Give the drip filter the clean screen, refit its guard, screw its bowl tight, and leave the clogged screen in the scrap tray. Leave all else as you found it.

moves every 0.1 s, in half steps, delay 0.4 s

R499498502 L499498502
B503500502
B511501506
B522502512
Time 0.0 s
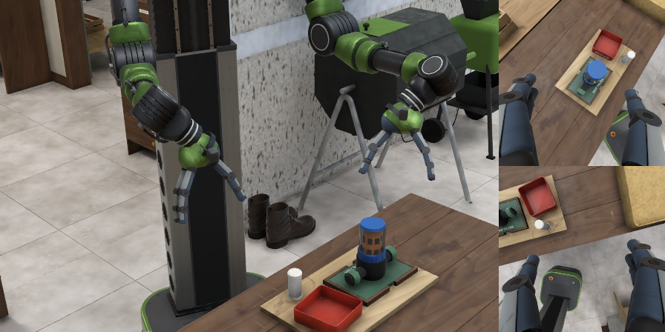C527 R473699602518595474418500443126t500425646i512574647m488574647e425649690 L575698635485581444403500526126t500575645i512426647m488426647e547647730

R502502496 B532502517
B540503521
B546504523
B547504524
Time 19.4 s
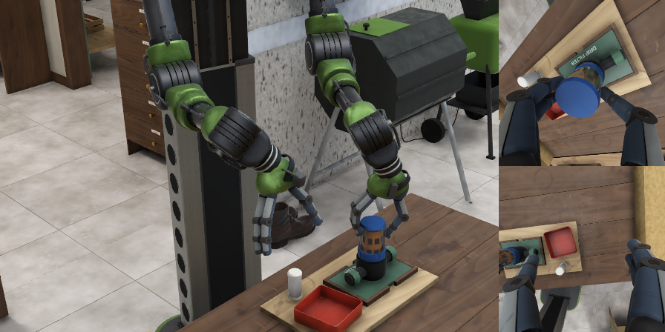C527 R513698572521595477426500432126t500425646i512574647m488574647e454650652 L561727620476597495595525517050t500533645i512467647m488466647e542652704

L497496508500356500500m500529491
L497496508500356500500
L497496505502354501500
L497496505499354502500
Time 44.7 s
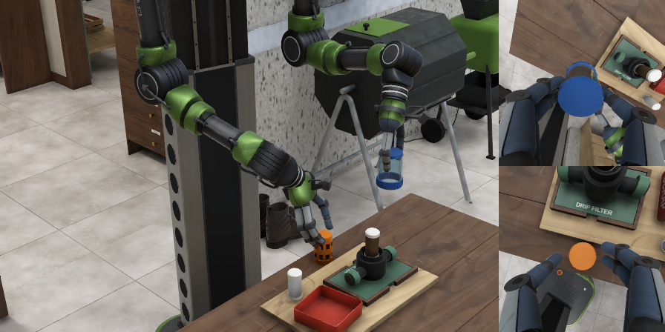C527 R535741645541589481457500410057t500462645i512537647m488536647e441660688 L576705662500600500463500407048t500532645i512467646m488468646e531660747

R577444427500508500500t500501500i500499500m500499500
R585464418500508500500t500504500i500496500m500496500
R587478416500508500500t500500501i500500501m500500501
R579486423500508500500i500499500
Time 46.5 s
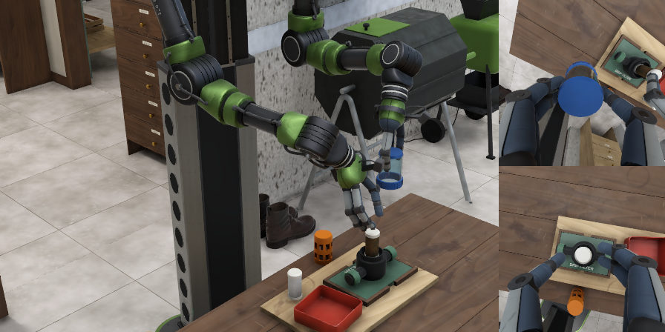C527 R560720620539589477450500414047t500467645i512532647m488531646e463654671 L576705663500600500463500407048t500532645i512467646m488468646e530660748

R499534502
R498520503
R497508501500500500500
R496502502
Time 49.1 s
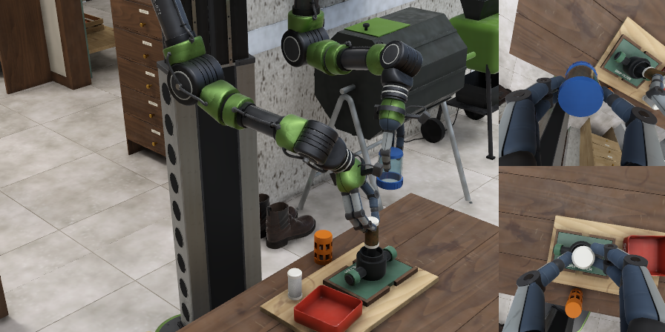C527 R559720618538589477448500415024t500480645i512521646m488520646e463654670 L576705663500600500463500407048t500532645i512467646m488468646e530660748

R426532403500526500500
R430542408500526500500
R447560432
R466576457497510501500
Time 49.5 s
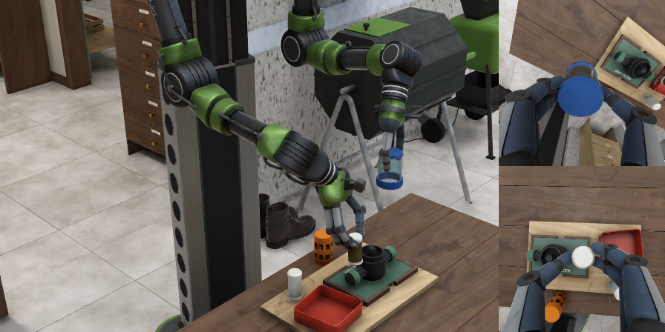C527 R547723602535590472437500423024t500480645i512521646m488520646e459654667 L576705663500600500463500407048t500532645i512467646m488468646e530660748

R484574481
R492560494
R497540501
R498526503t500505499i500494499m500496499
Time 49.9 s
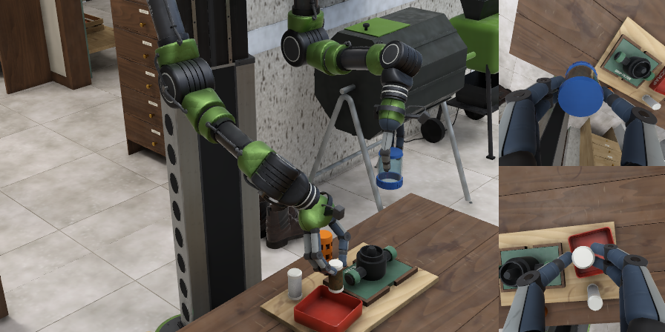C527 R536730587531590468427501432024t500480645i512521646m488520646e459652660 L576705663500600500463500407048t500532645i512467646m488468646e530660748

R498514503t500502500i500498500m500499500
Rt500499500i500501500m500501500
R499500502t500498500i500502500m500502500
Rt500497500i500503500m500503500
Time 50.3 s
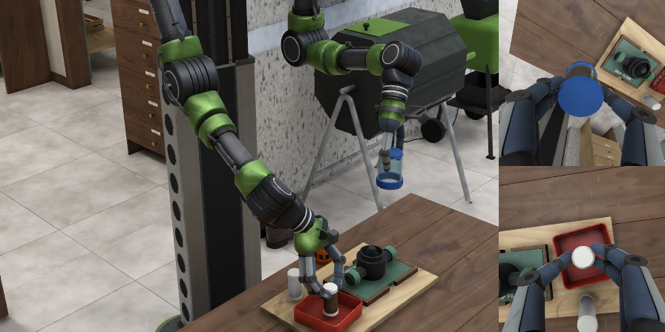C527 R534741584530589467426500433024t500480645i512521646m488520646e462648654 L576705662500600500463500407048t500532645i512467646m488468646e530660748

Rt500496500i500504500m500505500
Rt500491500i500508500m500509500
Rt500492500i500507500m500508500
Rt500494500i500505500
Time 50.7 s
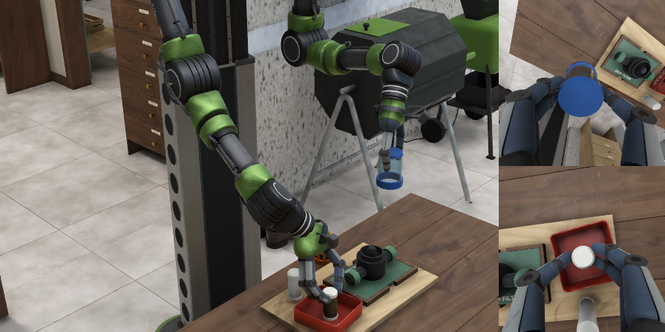C527 R534743584530589467426500433027t500478645i512522647m488522646e463647652 L576705663500600500463500407048t500532645i512467646m488468646e530660748

Ri500503500
hold
hold
hold
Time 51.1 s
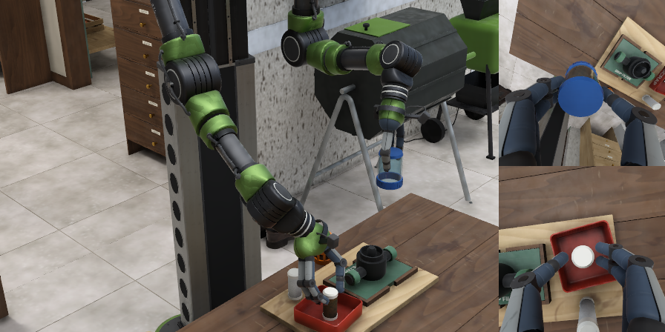C527 R534743584530589467426500433042t500470645i512529647m488529646e463647652 L576705663500600500463500407048t500532645i512467646m488468646e530660748

R499488502
R498472503
R492450512502500501500
R480434522
R456448550503500502500
R435472574505500503500
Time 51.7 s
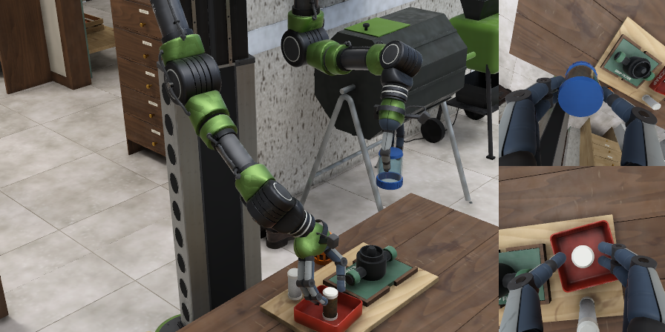C527 R534743584530589467426500433047t500467645i512532647m488532646e463647652 L576705663500600500463500407048t500532645i512467646m488468646e530660748

R422494589505500506500
R424504586
R441506568504500505500
R460504548503500502500
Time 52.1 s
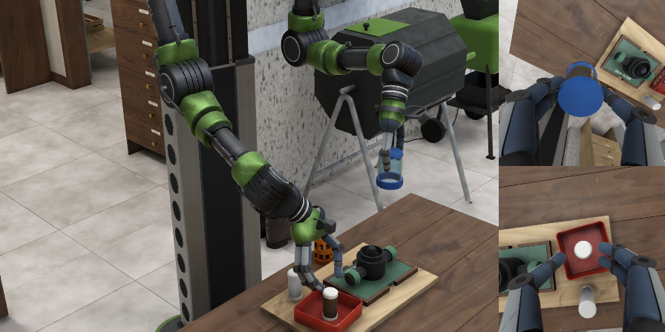C527 R531734587529590467426500433047t500467645i512532647m488532646e457653661 L576705663500600500463500407048t500532645i512467646m488468646e530660748

R477502526
R488502514
hold
hold
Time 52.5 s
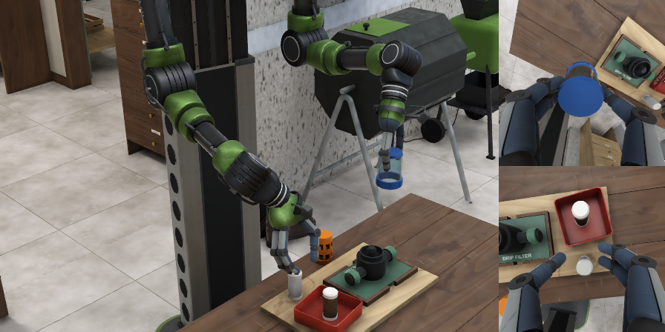C527 R519734601527591470426500433047t500467645i512532647m488532646e447658676 L576705663500600500463500407048t500532645i512467646m488468646e530660748

hold
hold
hold
R498508503
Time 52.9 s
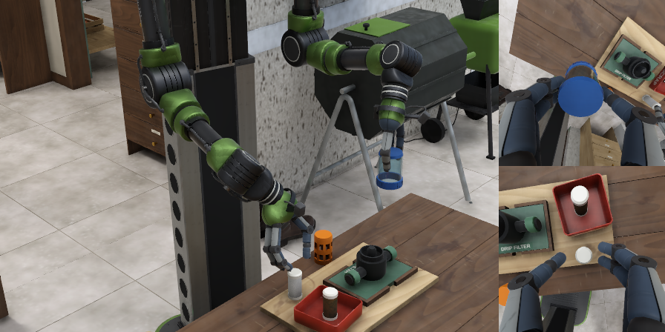C527 R517735604526592471426500433047t500467645i512532647m488532646e444659679 L576705662500600500463500407048t500532645i512467646m488468646e530660748

R498520503
R498534503
R498542503500498500500
R496540502
R496532502
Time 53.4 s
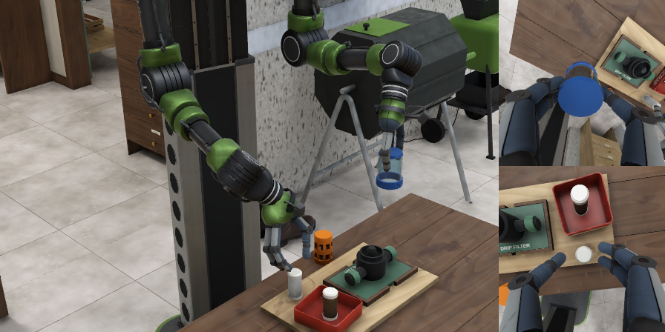C527 R517735605526592471426500433047t500467645i512532647m488532646e444659679 L576705663500600500463500407048t500532645i512467646m488468646e530660748

R498520503
R498510503
hold
Rt500504500i500495500m500496500
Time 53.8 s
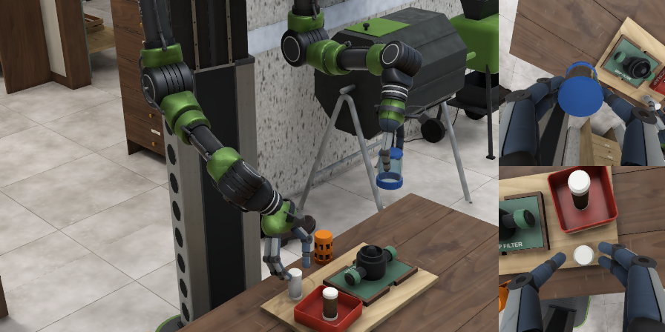C527 R516742605526592471426500432047t500467645i512532647m488532646e445659677 L576705663500600500463500407048t500532645i512467646m488468646e530660748

R499500502t500512500i500488500m500488500
Ri500488500
Rt500512500i500487500m500488500
Rt500501500i500498500m500499500
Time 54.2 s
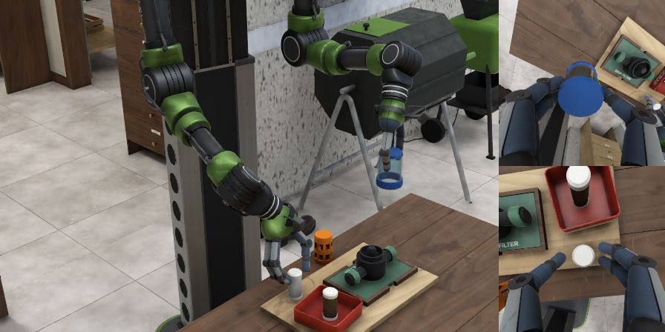C527 R516744605527592471426500432047t500468645i512532647m488532646e446658676 L576705663500600500463500407048t500532645i512467646m488468646e530660748

Rt500503498i500497498m500499499
R499500502t500506497i500495497m500497498
Rt500508497i500494497m500495498
Ri500493498m500495499
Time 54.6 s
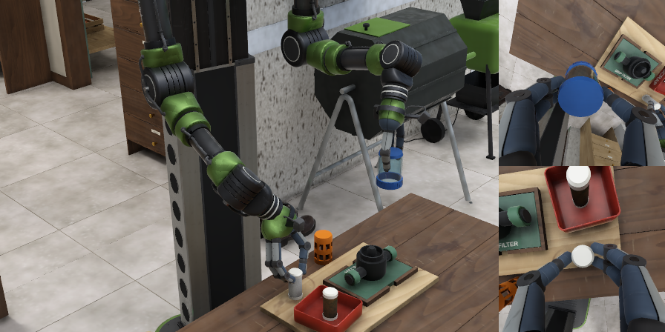C527 R516744605527592471426500432025t500479646i512521648m488520647e446658676 L576705663500600500463500407048t500532645i512467646m488468646e530660748

hold
hold
R499486502
R499472502
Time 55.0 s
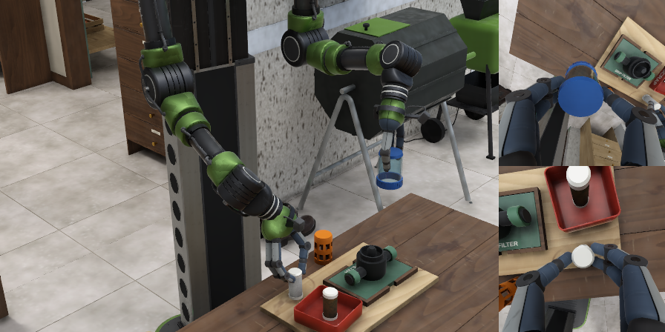C527 R516744605526592471426500432024t500479644i512521646m488520646e446658676 L576705663500600500463500407048t500532645i512467646m488468646e530660748

R499442502
R501418503
R513394506
R528388512500498500500
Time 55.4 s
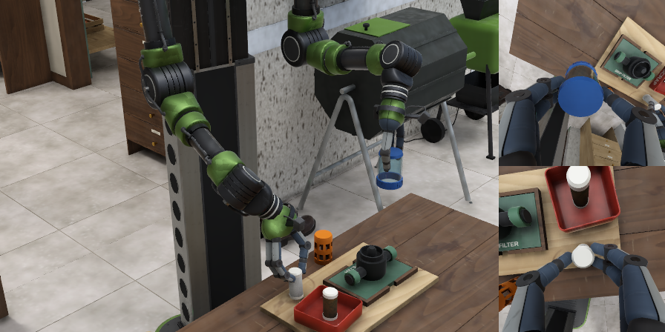C527 R516743605527592471426500432024t500479644i512521646m488520646e446658676 L576705663500600500463500407048t500532645i512467646m488468646e530660748

R559406524500490500500
R589434532500480500500
R611466540500474500500 Lt500468488i500529490
R620484544500474500500
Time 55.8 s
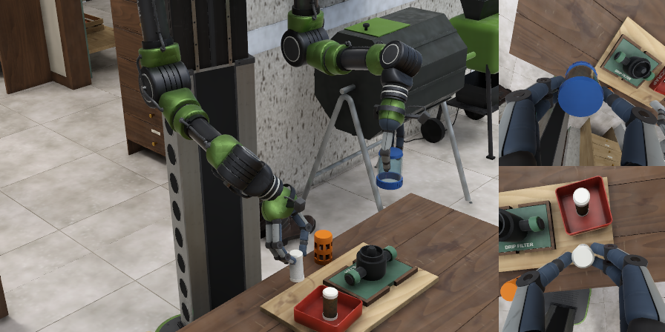C527 R517730605527592471426500432024t500479644i512521646m488520646e444659680 L576705663500600500463500407048t500532645i512467646m488468646e530660748

R624494546501474498500
R624496546501476498500
R616498546499476497500
R603500541498478499500
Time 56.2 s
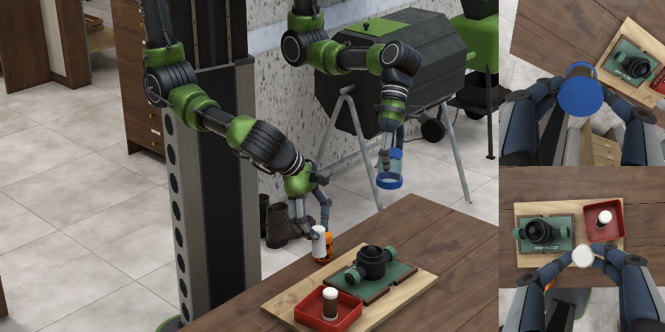C527 R532720610529592474434499425024t500479644i512521646m488520646e447659678 L576705663500600500463500407048t500533645i512467646m488468646e530660748

R573506531500484500500
R544512518500490500500
R519514508
hold
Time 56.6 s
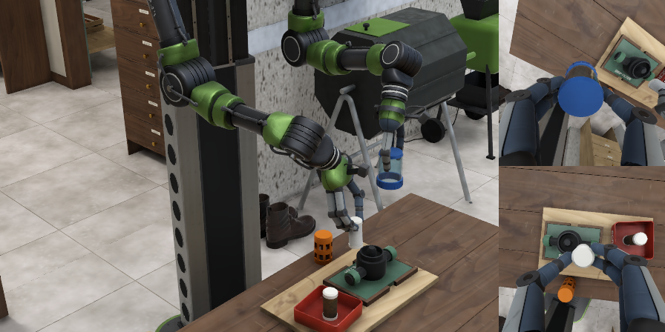C527 R552719617533592478445500417024t500479644i512521646m488520646e458655672 L576705663500600500463500407048t500533645i512467646m488468646e530660748

hold
R499500502
hold
hold
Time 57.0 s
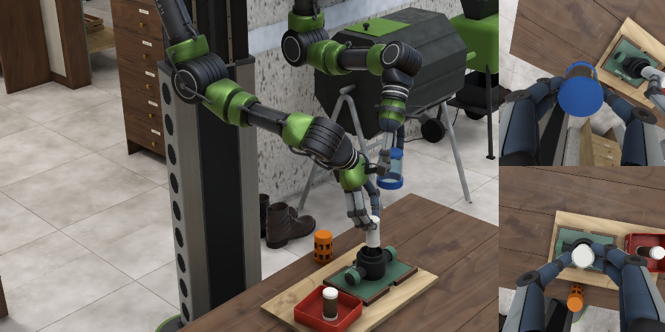C527 R560721620533592480450499414024t500479644i512521646m488520646e465653669 L576705663500600500463500407048t500533645i512467646m488468646e530660748

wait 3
R494500501
R493504503
R493512503
R493520503
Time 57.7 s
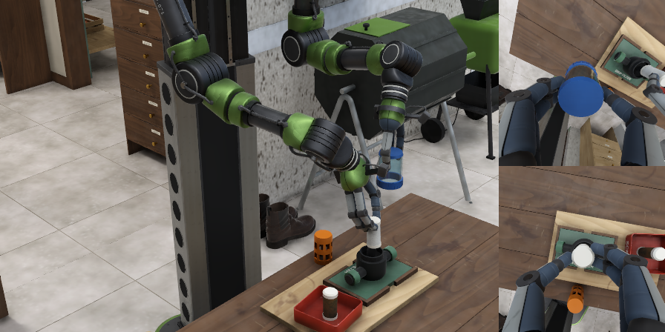C527 R560722620534592480450500414024t500479644i512521646m488520646e466652669 L576705663500600500463500407048t500533645i512467646m488468646e530660748

R496526502
R497530501
R499526502
R499520502t500505499i500495499
R499512502t500502500i500498500m500499500
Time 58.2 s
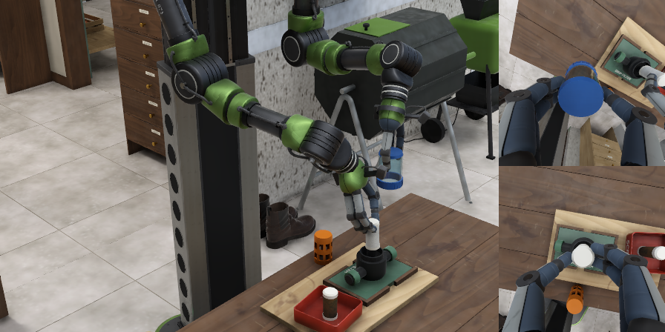C527 R560724621534592480450500414024t500479644i512521646m488520646e466652669 L576705663500600500463500407048t500533645i512467646m488468646e530660748

Rt500499500i500501500m500501500
Rt500498500i500502500m500502500
Rt500497500i500503500m500504500
Rt500496500i500504500m500505500
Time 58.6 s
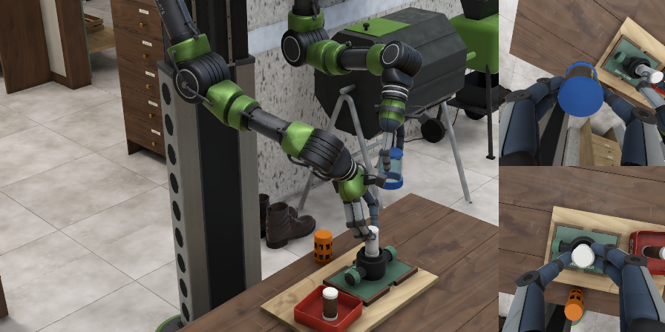C527 R559728621534592480450500414024t500479644i512521646m488520646e467652668 L576705663500600500463500407048t500533645i512467646m488468646e530660748

Rt500491500i500508500m500510500
R497498501i500507500
Ri500505500
Rt500497501i500503500
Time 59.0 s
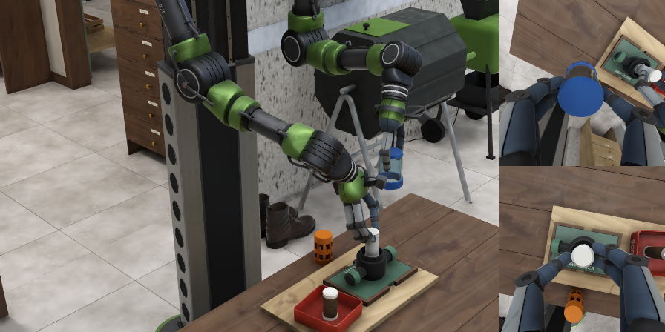C527 R560729621534592480450500414028t500477645i512523647m488522646e467652668 L576705663500600500463500407048t500533645i512467646m488468646e530660748

hold
hold
R499486502
R496472502t500496500i500504500m500504500
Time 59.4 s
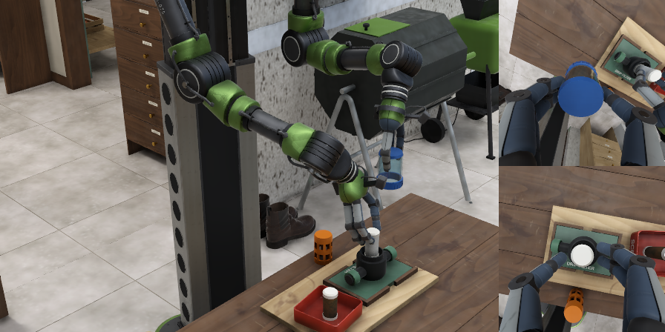C527 R560729621534592480450500414045t500468645i512531647m488531647e467652668 L576705663500600500463500407048t500533645i512467646m488468646e530660748

R488456511t500495500i500505500m500505500
R474450523500498500500
R451480546500496500500
R433516566502494501500
R418548580502492501500
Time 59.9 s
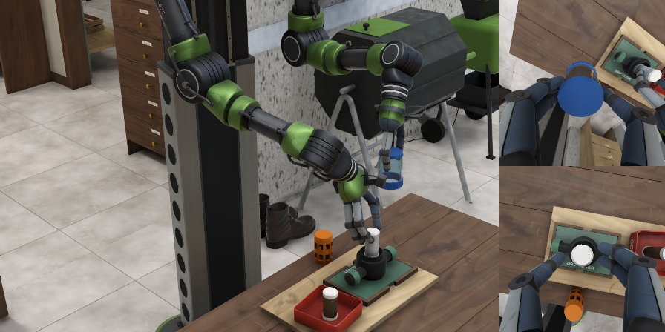C527 R560728621534592480450500414049t500466646i512533647m488533646e466652668 L576705663500600500463500407048t500533645i512467646m488468646e530660748

R413558584502492501500
R415560582502494501500
R423554576502494501500
R440542559
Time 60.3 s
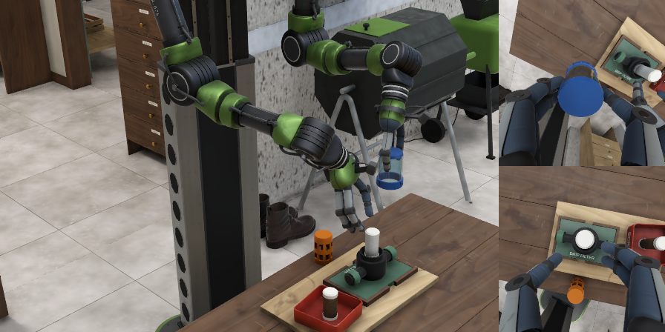C527 R553724626534592481451500413057t500462646i512536647m488536646e459656674 L576705663500600500463500407048t500533645i512467646m488468646e530660748

R460528538500496500500
R476516520
R488508511
hold
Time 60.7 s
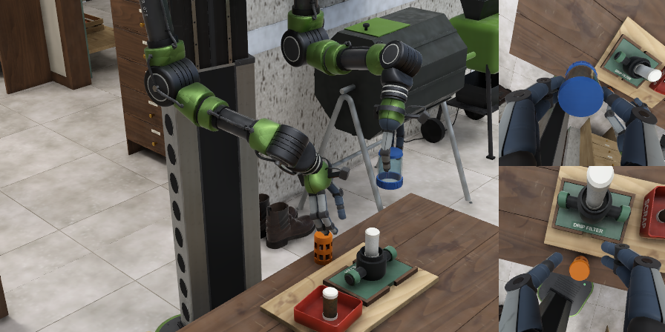C527 R540733640534593483455500411057t500462646i512537647m488536646e446659684 L576705663500600500463500407048t500533645i512467646m488468646e530660748

hold
hold
hold
hold
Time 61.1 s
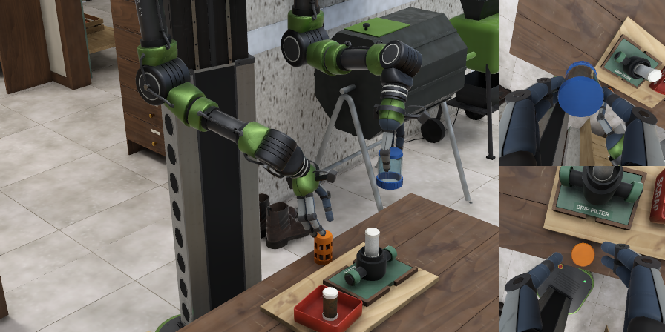C527 R535737645534593483456500410057t500462646i512537647m488536646e442660688 L576705663500600500463500407048t500533645i512467646m488468646e531660747

R499508502
R499520502
R499534502
R499542502
R499542502
R499534502
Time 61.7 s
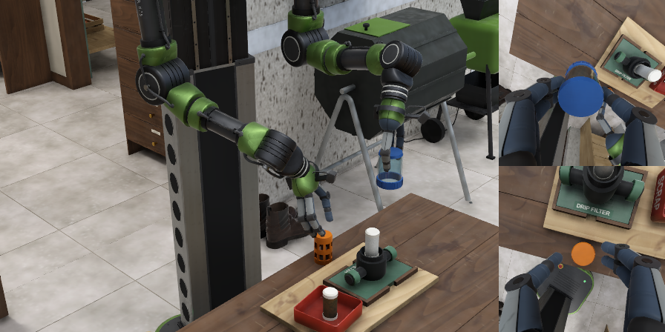C527 R535738645534593484456500410057t500462646i512537647m488536646e442660688 L576705663500600500463500407048t500533645i512467646m488468646e530660748

R498520503
hold
hold
R497500501t500504500i500496500m500496500
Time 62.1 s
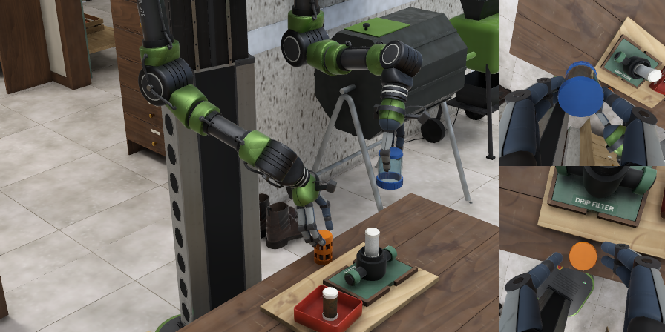C527 R535744645534593484456500410057t500462646i512537647m488536646e444660686 L576705663500600500463500407048t500533645i512467646m488468646e530660748

Rt500512500i500488500m500488500
Rt500512500i500488500m500488500
R500500500t500512500i500488500m500488500
Rt500504499i500497500m500498500
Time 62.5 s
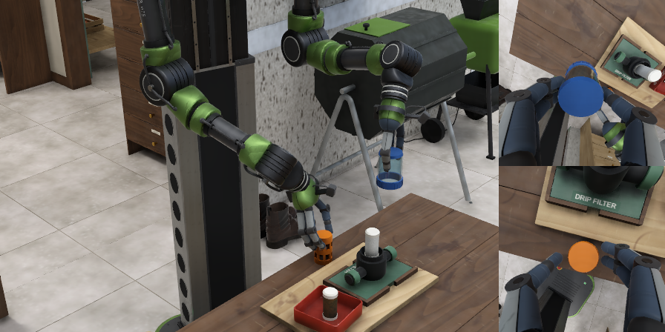C527 R535746645534593484456500410057t500462646i512536647m488536646e444660686 L576705663500600500463500407048t500533645i512467646m488468646e530660748

Rt500506498i500496499m500497499
Rt500509497i500494498m500495498
Rm500494498
Rt500510497i500492497m500492498
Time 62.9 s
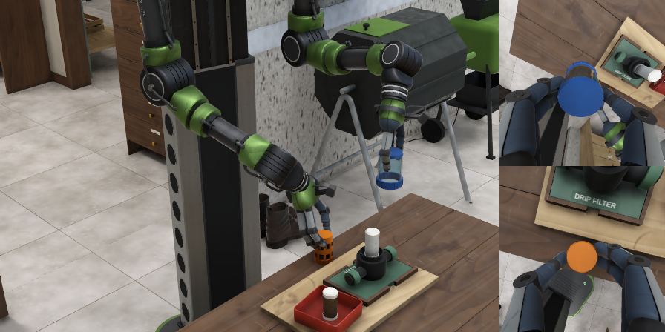C527 R535746645534593484456500410036t500472647i512526647m488526647e445660686 L576705663500600500463500407048t500533645i512467646m488468646e530660748

hold
Ri500492498
hold
hold
R499486502
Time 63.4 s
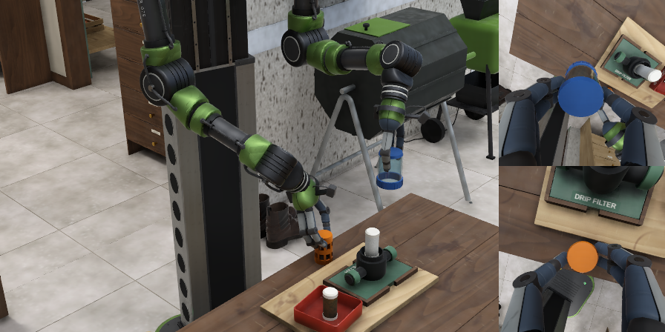C527 R535747645534593484456500410035t500474645i512526647m488526646e445660686 L576705663500600500463500407048t500533645i512467646m488468646e530660748

R499470502
R499438502
R499410502
R498384503
R499370502
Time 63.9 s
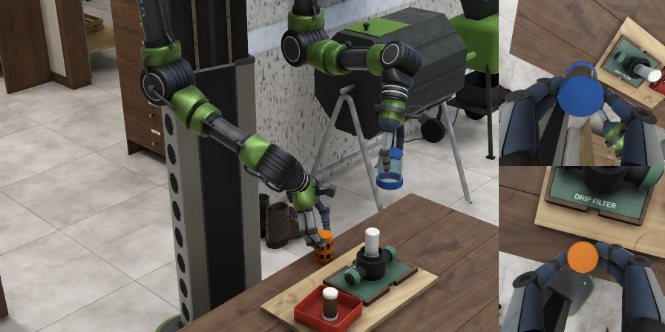C527 R535746645534593484456500410035t500474645i512527647m488526646e445660686 L576705663500600500463500407048t500533645i512467646m488468646e530660748

R502364497
R512366486
R534388465501504503500
R559414443501508503500
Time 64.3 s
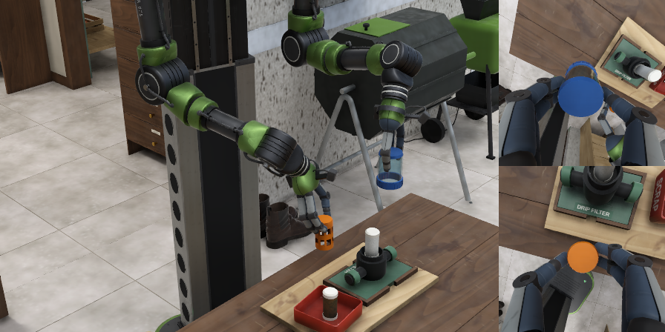C527 R535734645534593484456500410035t500474645i512527647m488526646e441660688 L576705663500600500463500407048t500533645i512467646m488468646e530660748

R579448423500510500500
R588474415500512500500
R582490420
R571496432500506500500
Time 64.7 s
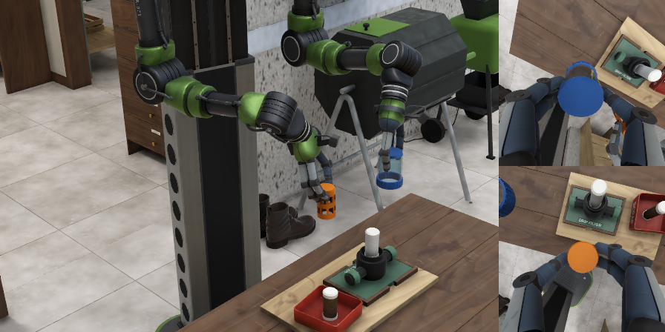C527 R537712643534593483456500410035t500474645i512527647m488526646e441660688 L576705663500600500463500407048t500533645i512467646m488468646e531660747

R557500445
R546506454
R532520468
R518534481
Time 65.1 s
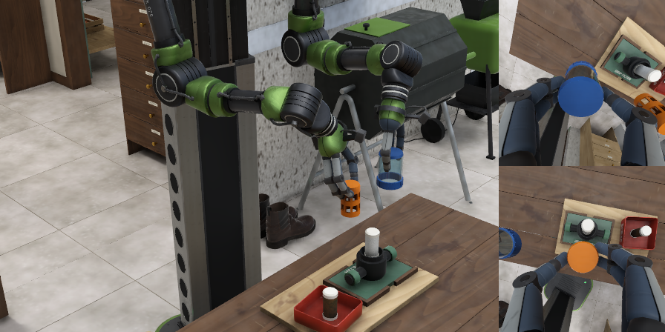C527 R550706630532593482451500413035t500474645i512527647m488526646e455657677 L576705662500600500463500407048t500533645i512467646m488468646e531660747

R507546493
R501554498
R499560502
R496560502
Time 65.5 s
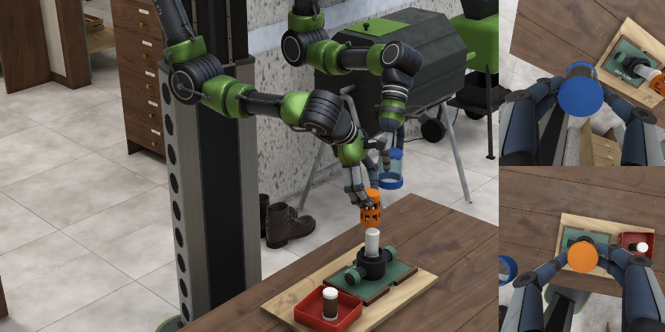C527 R559707621532593482450500414035t500474645i512527647m488526646e464653670 L576705663500600500463500407048t500533645i512467646m488468646e530660748

R496550502
R496536502
R499520502
hold
